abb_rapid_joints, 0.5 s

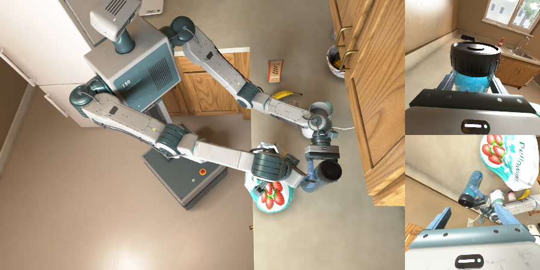R joints 89 -19 28 -155 95 114, 814 105 1342, 16 51 -85, -98 2 -18, 104. L joints 48 12 62 -109 60 -49, 870 215 1171, 68 -71 -21, -69 -71 17, 72. Torso joints 869. Camera 950 -231 2242, -44 21 -87, 66 74 -15
T_ROB_R: MoveAbsJ [88.7,-18.7,27.7,-154.9,95.1,113.9], vmax, fine, tool0;
T_ROB_R: g_MoveTo 104.2;
T_ROB_L: MoveAbsJ [47.9,11.5,61.8,-109.4,60.5,-48.6], vmax, fine, tool0;
T_ROB_L: g_MoveTo 72.1;
Set_torso [868.9];

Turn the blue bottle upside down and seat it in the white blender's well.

T_ROB_R: MoveAbsJ [85.1,-13.7,36.0,-154.9,80.2,112.6], vmax, fine, tool0;
T_ROB_L: MoveAbsJ [40.8,13.7,67.4,-100.3,38.3,-15.0], vmax, fine, tool0;
T_ROB_L: g_MoveTo 62.2;
